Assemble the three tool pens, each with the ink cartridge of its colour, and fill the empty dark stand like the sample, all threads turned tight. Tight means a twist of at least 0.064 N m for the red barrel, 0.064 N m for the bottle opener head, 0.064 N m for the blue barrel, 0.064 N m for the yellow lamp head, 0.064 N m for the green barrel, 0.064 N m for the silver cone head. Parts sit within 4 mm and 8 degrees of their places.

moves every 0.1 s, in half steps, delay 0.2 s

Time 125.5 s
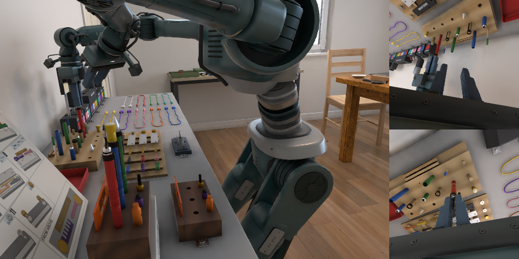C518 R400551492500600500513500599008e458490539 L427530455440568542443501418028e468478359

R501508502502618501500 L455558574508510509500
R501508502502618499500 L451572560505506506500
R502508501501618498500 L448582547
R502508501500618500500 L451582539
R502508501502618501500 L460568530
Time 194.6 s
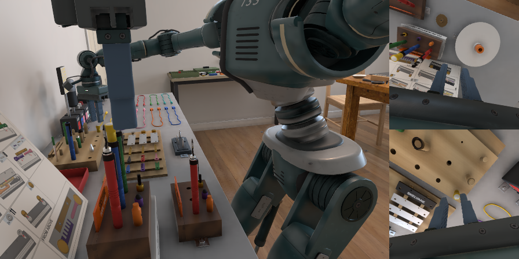C518 R409570507500600500414500550025e477506536 L483520317500600500522500403027e551483291

hold
hold
hold
R499498498
hold
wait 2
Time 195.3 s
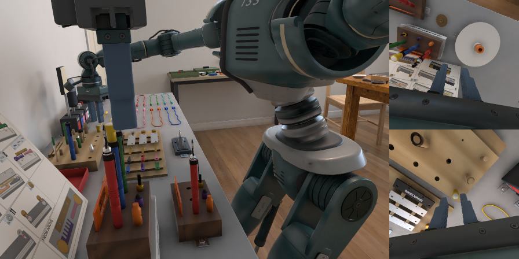C518 R409570507500600500413500549025e478506536 L483520317500600500522500403027e551483291

R498520501
R495538503
R497538503500498500500e493504494
R499522502
R500510500
hold
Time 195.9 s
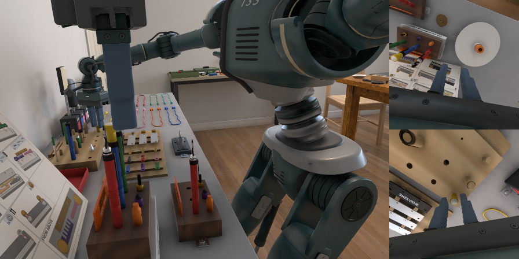C518 R408576507500600500413500549025e477507535 L483520317500600500522500403027e551483291

hold
R500500500500500500476
hold
hold
hold
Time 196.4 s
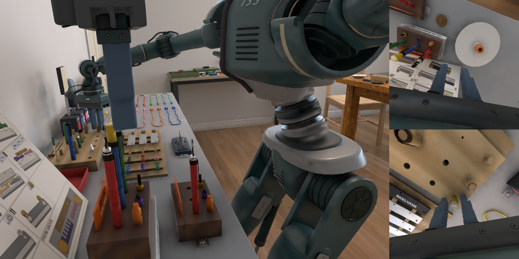C518 R408577507500600500413500549020e477508535 L483520317500600500522500403027e551483291

hold
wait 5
R500476500500478500500
R501450498500450500500
R499424483500424500500
R499414468501406498500
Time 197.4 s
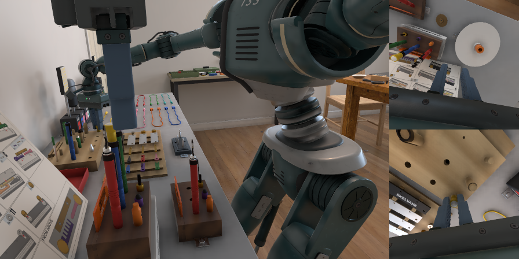C518 R408576507500600500410500544015e477507535 L483520317500600500522500403027e551483291

R500416446501398498500
R501430427498396499500
R502448411498394499500
R502464402501394498500
R501478398501396498500
